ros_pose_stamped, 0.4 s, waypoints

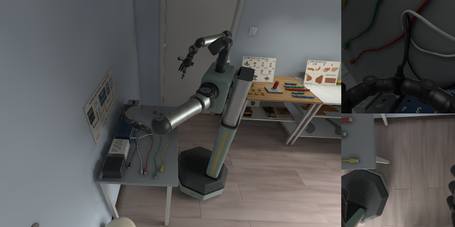R 411 -275 310, 30 13 -95, 43 -90 0, 126, tips 0 -75 145, 23 74 147, 0 74 147, -23 74 147. L 487 312 95, 2 -58 -82, 28 79 -55, 4, tips 0 12 128, 23 -78 145, 0 -9 130, -23 -78 145. Base. Camera -70 1124 1016, 29 -72 -63, -91 -41 5
right_pose: {position: {x: 0.4112, y: -0.2750, z: 0.3099}, orientation: {x: -0.963, y: -0.215, z: -0.161, w: 0.034}}
right_gripper: {position: 0.1261}
right_thumb: {thumb_x: 0.0000, thumb_y: -0.0753, thumb_z: 0.1451}
right_index: {index_x: 0.0230, index_y: 0.0736, index_z: 0.1467}
right_middle: {middle_x: 0.0000, middle_y: 0.0736, middle_z: 0.1467}
right_ring: {ring_x: -0.0230, ring_y: 0.0736, ring_z: 0.1467}
left_pose: {position: {x: 0.4873, y: 0.3116, z: 0.0946}, orientation: {x: 0.133, y: 0.943, z: -0.300, w: 0.052}}
left_gripper: {position: 0.0038}
left_thumb: {thumb_x: 0.0000, thumb_y: 0.0122, thumb_z: 0.1279}
left_index: {index_x: 0.0230, index_y: -0.0783, index_z: 0.1451}
left_middle: {middle_x: 0.0000, middle_y: -0.0093, middle_z: 0.1302}
left_ring: {ring_x: -0.0230, ring_y: -0.0779, ring_z: 0.1449}
base: {forward: 0.0000, left: 0.0000, turn_left: 0.000}

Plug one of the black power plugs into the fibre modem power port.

right_pose: {position: {x: 0.4113, y: -0.2751, z: 0.3098}, orientation: {x: -0.962, y: -0.215, z: -0.162, w: 0.033}}
left_pose: {position: {x: 0.4399, y: 0.4372, z: 0.0872}, orientation: {x: -0.077, y: 0.927, z: -0.359, w: 0.078}}
left_gripper: {position: 0.0000}
left_thumb: {thumb_x: 0.0000, thumb_y: -0.0063, thumb_z: 0.1145}
left_index: {index_x: 0.0230, index_y: -0.0786, index_z: 0.1450}
left_middle: {middle_x: 0.0000, middle_y: 0.0202, middle_z: 0.1047}
left_ring: {ring_x: -0.0230, ring_y: -0.0785, ring_z: 0.1447}
